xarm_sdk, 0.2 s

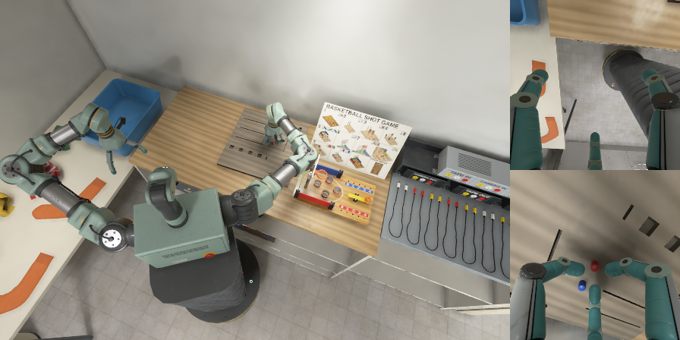R 510 -465 49, 0 0 -100, 56 83 0, 33, tips 0 -25 133, 21 12 132, -21 12 133. L 399 213 329, 0 0 -100, 0 -100 0, 142, tips 0 82 147, 71 -41 147, -71 -41 147. Base. Camera -309 -174 1277, 47 -11 -87, -23 -97 0
right.set_servo_cartesian([509.6, -465.1, 49.0, 180.0, -0.1, 145.6])
right.set_gripper_position(199)
right.move_thumb(0.0, -24.8, 132.6)
right.move_index(21.1, 12.3, 132.4)
right.move_middle(-21.5, 12.1, 132.6)
left.set_servo_cartesian([399.1, 213.1, 329.0, -180.0, 0.1, 0.0])
left.set_gripper_position(850)
left.move_thumb(0.0, 82.0, 146.6)
left.move_index(71.1, -41.1, 146.5)
left.move_middle(-71.1, -41.0, 146.5)
base.move(0.0, 0.0, 0.0)

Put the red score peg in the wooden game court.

right.set_servo_cartesian([510.4, -464.2, 29.9, 180.0, -0.1, 145.6])
right.set_gripper_position(157)
right.move_thumb(0.0, -21.8, 132.1)
right.move_index(18.7, 10.8, 131.4)
right.move_middle(-19.0, 11.1, 131.6)
left.set_servo_cartesian([399.0, 213.0, 329.1, -180.0, 0.2, 0.0])
